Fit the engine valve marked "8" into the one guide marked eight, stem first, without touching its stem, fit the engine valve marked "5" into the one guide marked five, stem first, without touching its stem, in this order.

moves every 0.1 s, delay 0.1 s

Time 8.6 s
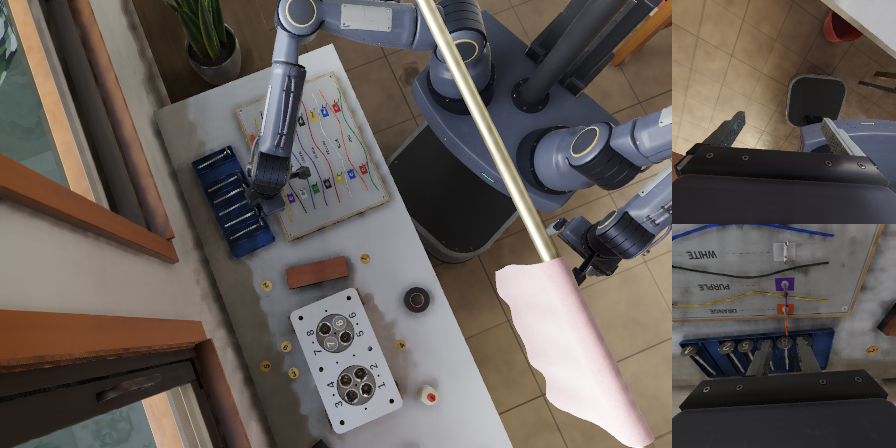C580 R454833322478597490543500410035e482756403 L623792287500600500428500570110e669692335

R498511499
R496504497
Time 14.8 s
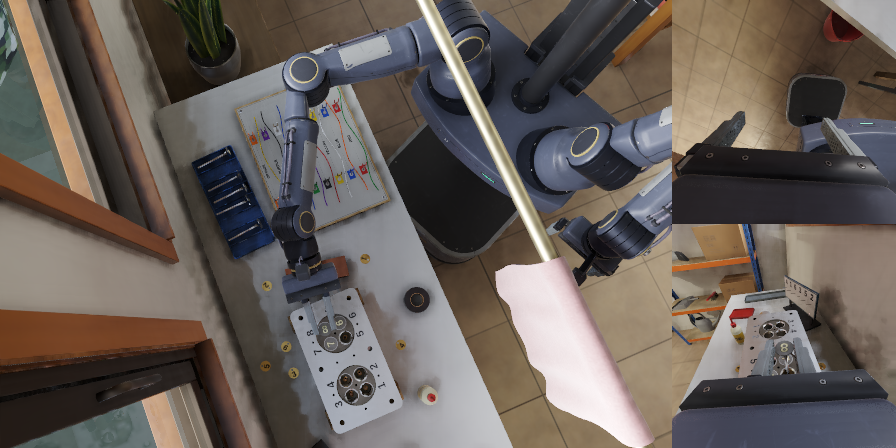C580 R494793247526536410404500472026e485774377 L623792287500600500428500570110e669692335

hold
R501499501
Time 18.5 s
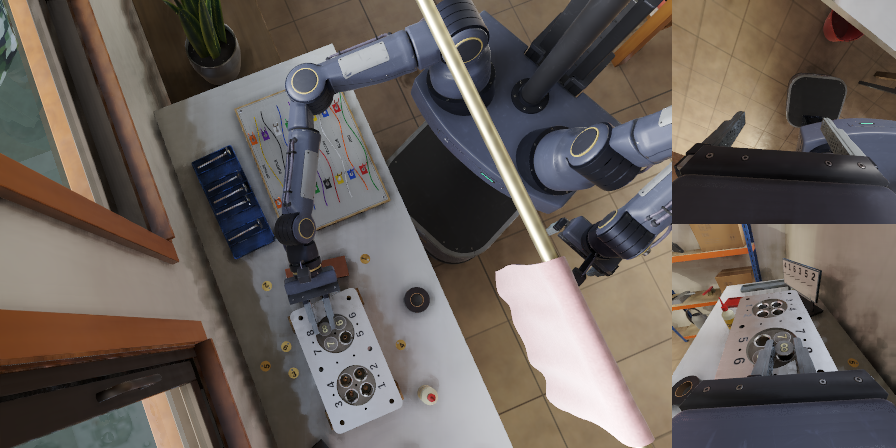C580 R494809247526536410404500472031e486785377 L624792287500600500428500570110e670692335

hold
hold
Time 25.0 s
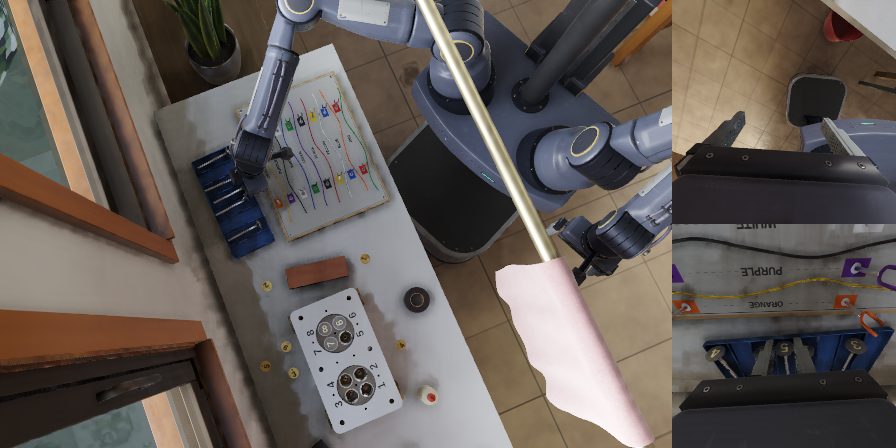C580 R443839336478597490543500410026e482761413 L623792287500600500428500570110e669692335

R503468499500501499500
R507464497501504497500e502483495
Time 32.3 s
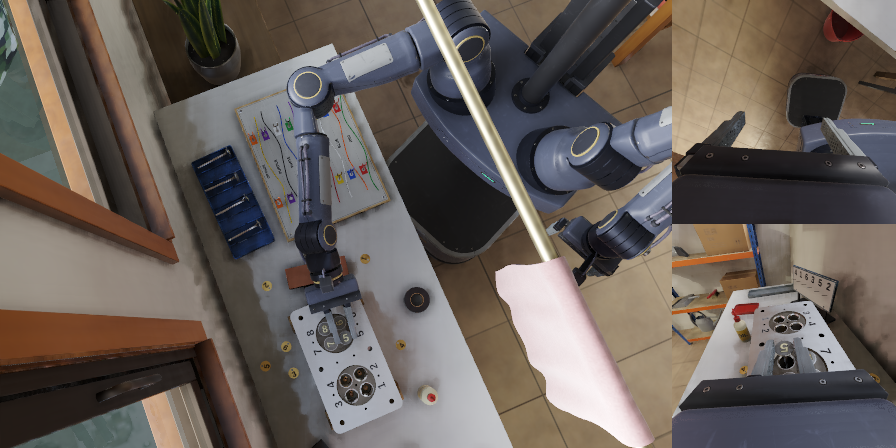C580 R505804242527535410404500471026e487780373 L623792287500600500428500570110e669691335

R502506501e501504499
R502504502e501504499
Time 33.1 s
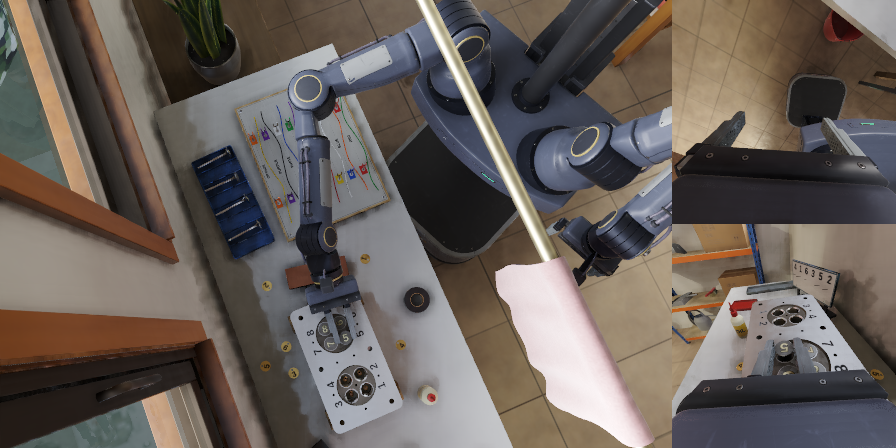C580 R505809242527535410404500472026e488783373 L624792287500600500428500570110e669691335

hold
R501499501500500500510
R501498502
R500492504502500501500
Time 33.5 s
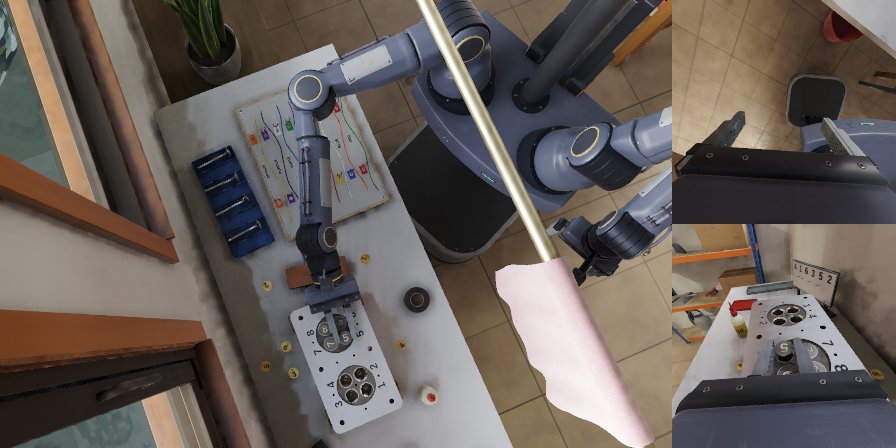C580 R505809242527535410404500472026e488783373 L624792287500600500428500570110e669691335

R498483508505500502528
R497472513508499503500
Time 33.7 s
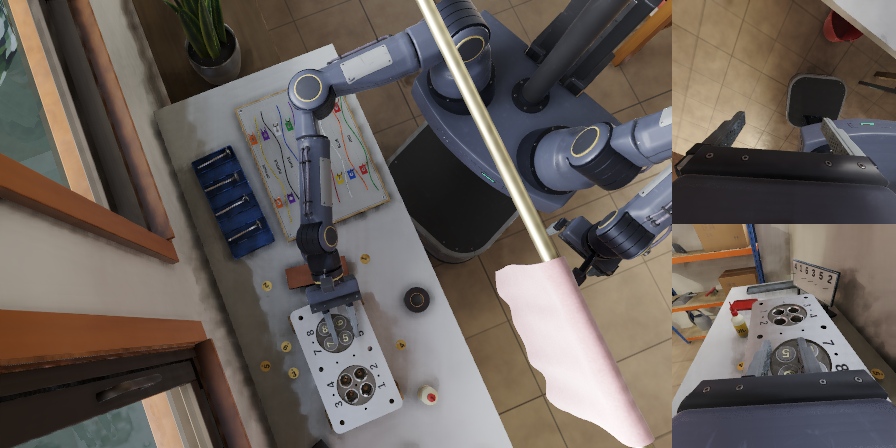C580 R505808242526536411404500472036e487781373 L624792287500600500428500570110e669691335

R495465518510498503500e496457507
R493461524511495504500e497464511
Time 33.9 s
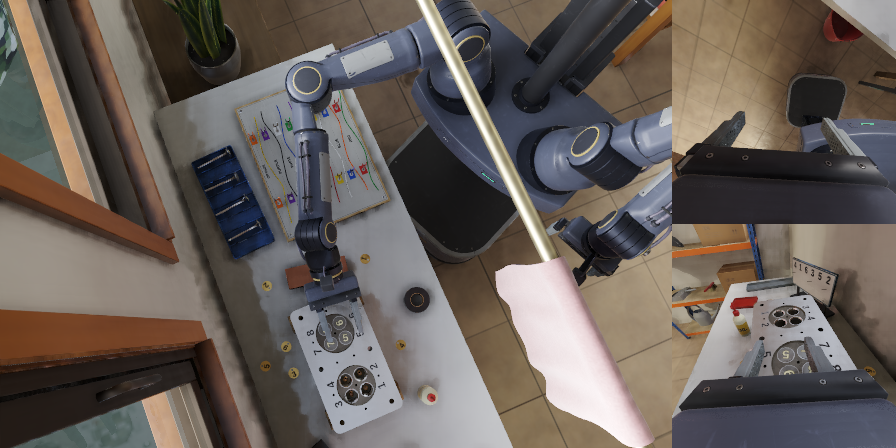C580 R504801246526543414404499471059e486768375 L624792287500600500428500570110e669692335

R491461530513491505500
R491465530512490505500
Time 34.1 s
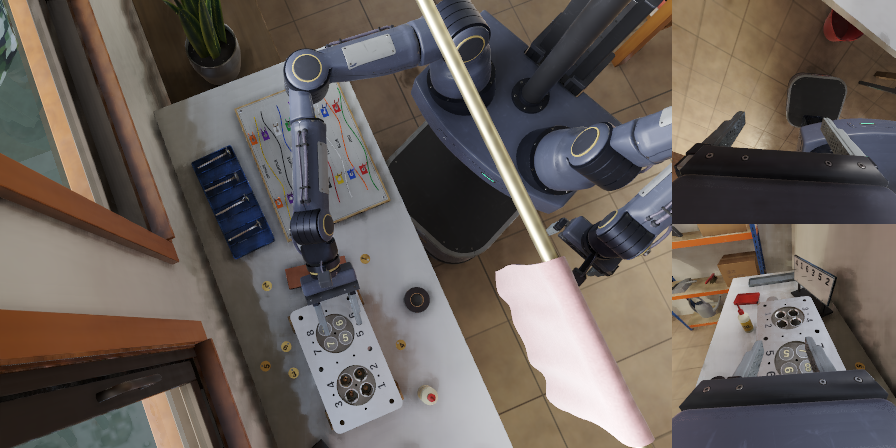C580 R503795249527549417405499468059e485765376 L624792287500600500428500570110e669692335

R493471526510491504500
R495479520507493503500
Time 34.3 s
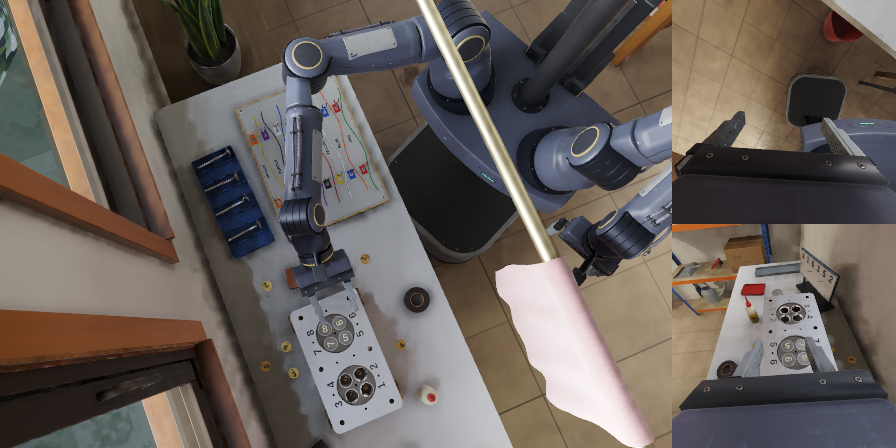C580 R501788256531557424408499462059e485758378 L624792287500600500428500570110e669692335

R498486513505496502500
R499493506
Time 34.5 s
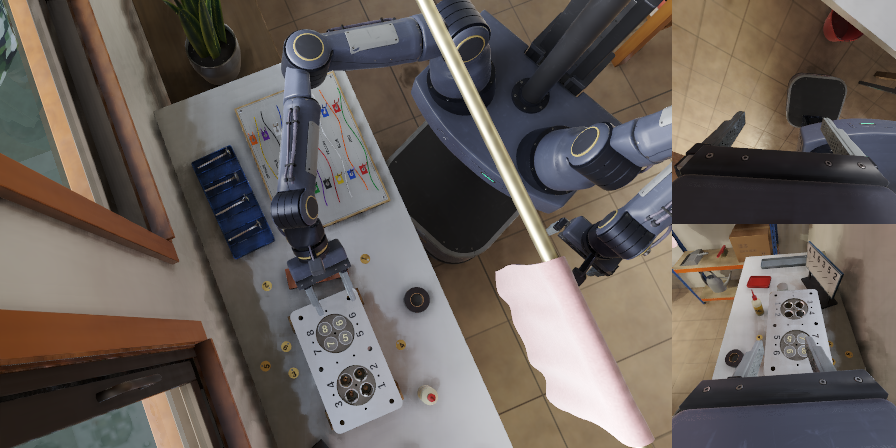C580 R500783260533562429410500457059e486754379 L624792287500600500428500570110e669692335

R500497502
R500500501500499500500
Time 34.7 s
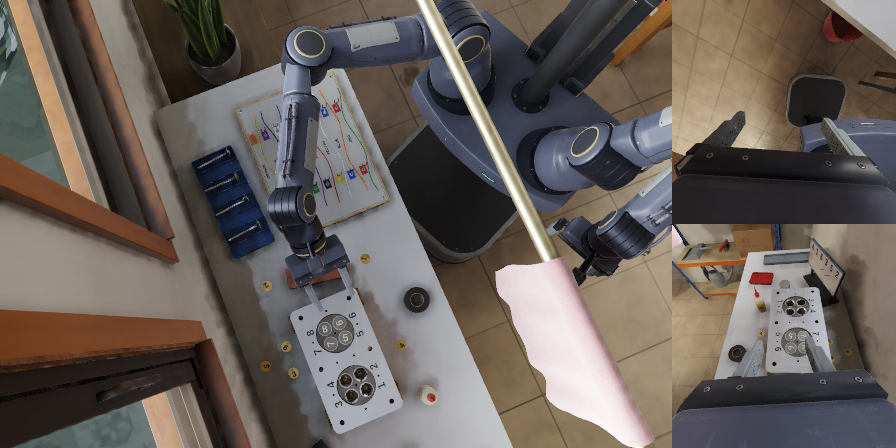C580 R500781261534564431410500456059e486752379 L624792287500600500428500570110e669692335

hold
hold
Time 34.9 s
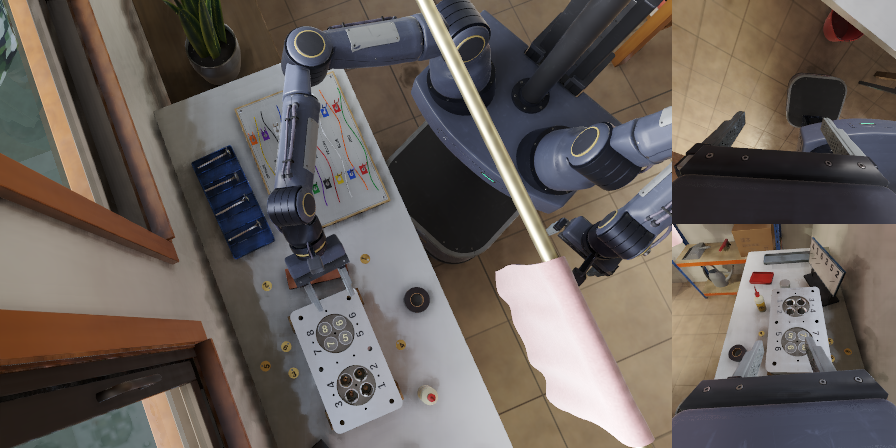C580 R500781261534564431410500455059e486752379 L624792287500600500428500570110e669692335

hold
hold
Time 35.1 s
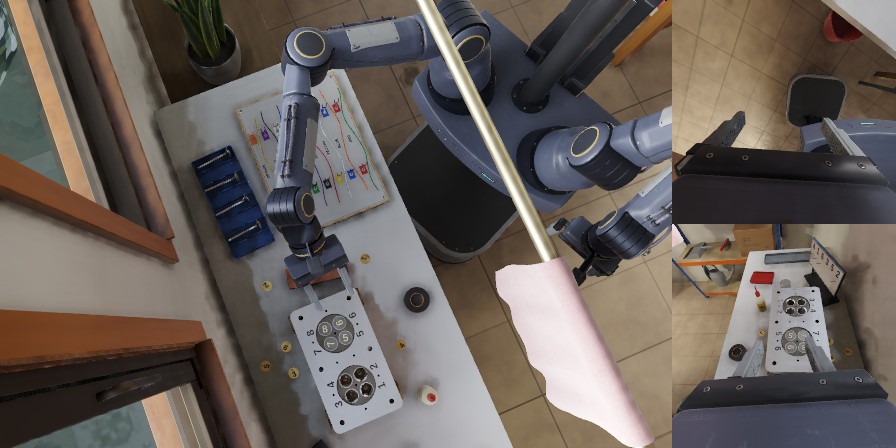C580 R500781261534564431411500455059e486753379 L623792287500600500428500570110e669692335

hold
hold
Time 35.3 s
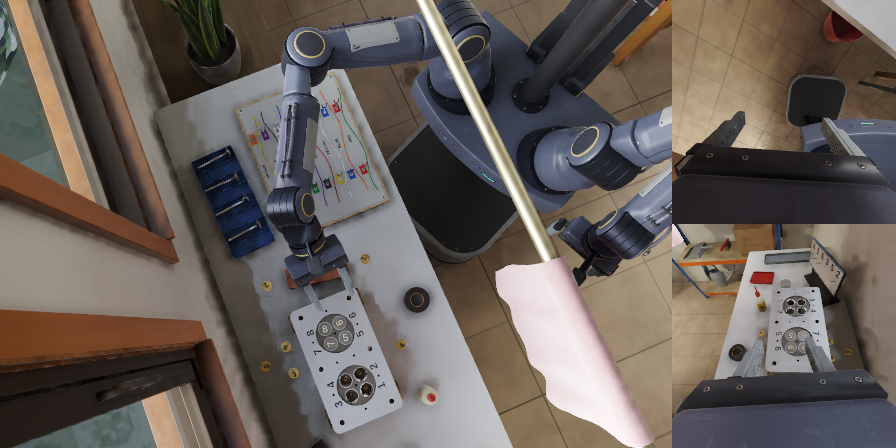C580 R500781261534564431411500455059e486753379 L624792287500600500428500570110e669692335

hold
R501499501
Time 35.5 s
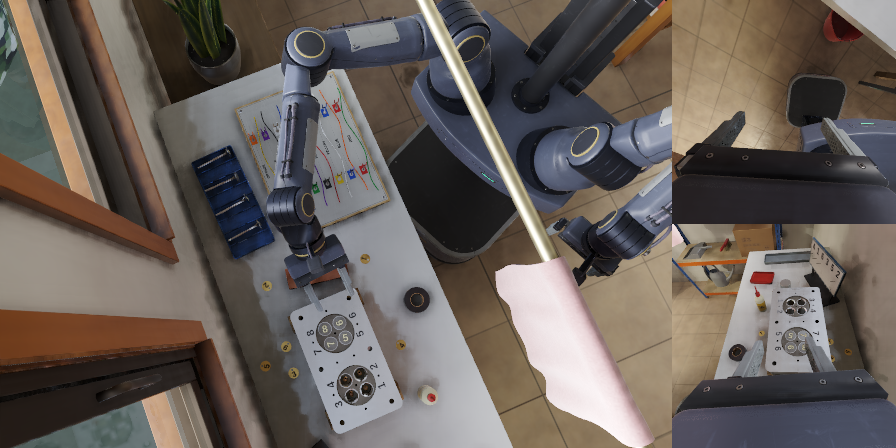C580 R500781261534564431411500455059e486753379 L623792287500600500428500570110e669692335

hold
hold
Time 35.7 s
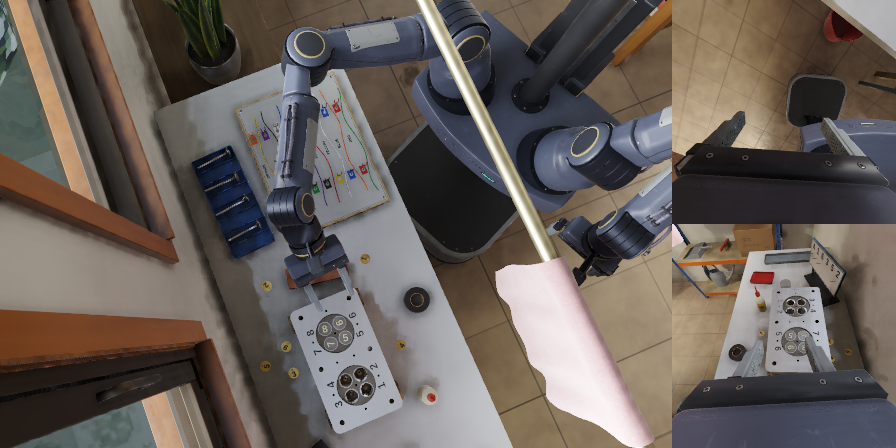C580 R500781261534564431411500455059e486753379 L624792287500600500428500570110e669692335

done
